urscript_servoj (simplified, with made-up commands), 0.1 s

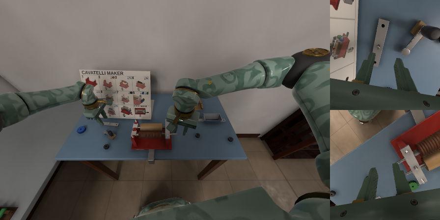R joints 103 36 -107 122 -119 91 -91, 380 -128 170, -2 0 -100, 50 86 -1, 29. L joints 93 28 -116 59 -99 76 -100, 593 264 71, -1 0 -100, -96 29 1, 37. Torso joints 333. Base. Camera 146 -15 588, 66 -13 -74, -19 -98 0
right: servoj([1.7895, 0.6341, -1.8659, 2.1298, -2.0844, 1.5816, -1.5950])
right: rq_move(188)
left: servoj([1.6210, 0.4917, -2.0220, 1.0256, -1.7310, 1.3336, -1.7367])
left: rq_move(170)
set_torso([0.333])
set_base([0.000, 0.000, 0.0000])

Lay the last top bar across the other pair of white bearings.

right: servoj([1.7888, 0.6352, -1.8657, 2.1295, -2.0837, 1.5807, -1.5962])
left: servoj([1.5838, 0.4768, -2.0114, 0.9861, -1.7318, 1.2953, -1.7207])
set_base([0.000, 0.000, 0.0001])
